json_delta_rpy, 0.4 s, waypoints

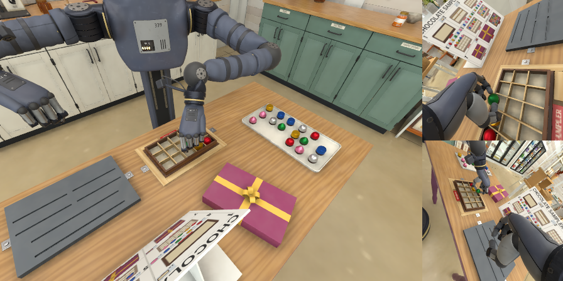R 500 -300 179, 0 0 -100, 50 87 0, 0, tips 17 35 107, 18 58 108, 7 43 74, -10 40 66, -21 39 60. L 538 24 35, 0 0 -100, -92 39 0, 13, tips 17 -26 107, 18 -65 109, 7 -44 66, -10 -42 59, -22 -40 53. Base. Camera 966 -67 515, -64 26 -72, 33 94 4

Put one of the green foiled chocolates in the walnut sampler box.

{"right": {"position": {"x": 0.0, "y": 0.0, "z": -0.1}, "grip": 0.01, "thumb": {"thumb_x": -0.1, "thumb_y": 0.1, "thumb_z": 0.0}, "index": {"index_x": -0.1, "index_y": -0.1, "index_z": 0.0}, "middle": {"middle_x": -0.1, "middle_y": 0.8, "middle_z": -0.1}, "ring": {"ring_x": -0.1, "ring_y": 0.3, "ring_z": -0.5}, "little": {"little_x": -0.5, "little_y": 0.8, "little_z": -0.7}}, "left": {"position": {"x": -0.6, "y": 1.0, "z": -12.5}, "rotation": {"roll": 0.0, "pitch": 0.0, "yaw": -0.1}, "grip": 0.00, "thumb": {"thumb_x": -0.4, "thumb_y": -2.8, "thumb_z": -1.6}, "index": {"index_x": 0.8, "index_y": 5.2, "index_z": -2.1}, "middle": {"middle_x": 0.0, "middle_y": 0.0, "middle_z": 0.3}, "ring": {"ring_x": 0.0, "ring_y": -0.1, "ring_z": -0.1}, "little": {"little_x": 0.6, "little_y": 0.0, "little_z": 0.7}}, "base": {"forward": -0.2, "left": 0.0, "turn_left": 0.0}}
